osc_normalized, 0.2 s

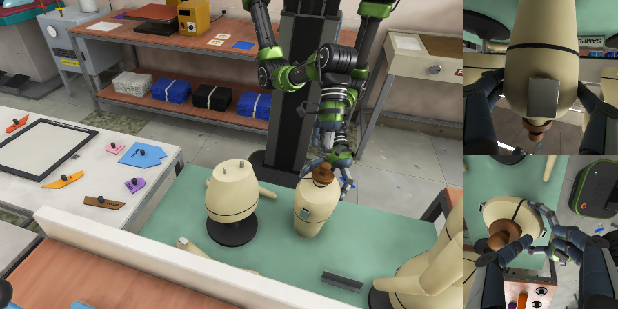R 591 134 258, 0 1 -100, -97 -24 0, 29, tips 0 -21 141, 12 25 144, -12 25 145. L 629 161 149, 89 -28 -36, 30 96 0, 99, tips 0 58 145, 12 -57 147, -12 -59 146. Base. Camera 1229 81 742, -72 -23 -65, -31 95 1

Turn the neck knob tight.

[0.072, 0.122, -0.004, 0.000, 0.000, 0.000, 0.39, 0.000, -0.166, 0.070, 0.000, 0.126, 0.042, 0.000, 0.119, 0.041, 0.001, 0.002, -0.002, 0.000, 0.000, 0.000, -0.33, 0.000, 0.000, 0.000, 0.000, 0.000, 0.000, 0.000, 0.000, 0.000, 0.000, 0.000, 0.000]
